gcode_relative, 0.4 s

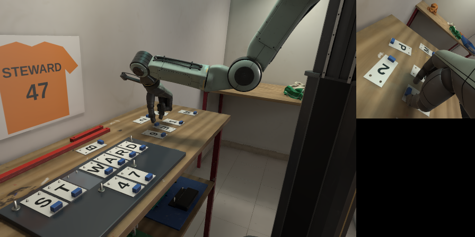R 414 -382 42, 0 0 -100, -79 -62 0, 17, tips 20 31 149, 20 82 150, 8 52 89, -14 48 79. Base. Camera 689 551 381, -35 -88 -33, -94 35 6

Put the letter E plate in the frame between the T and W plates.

G91 G1 X-0.3 Y0.0 Z-3.2 A0.0 B0.0 C0.0 S16.6
M100 (thumb) -0.1 1.0 0.0
